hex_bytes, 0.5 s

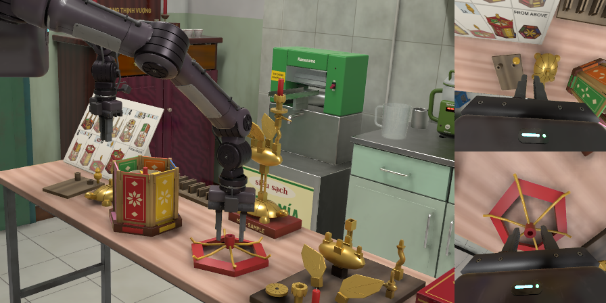R 32 573 1313, 0 100 0, 100 0 -5, 44. L -362 453 1765, 0 100 0, 74 0 -68, 14. Base. Camera 1392, 1 26 96, 100 -4 0

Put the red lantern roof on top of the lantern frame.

801804835809815801D37800800800800800800E01800800800
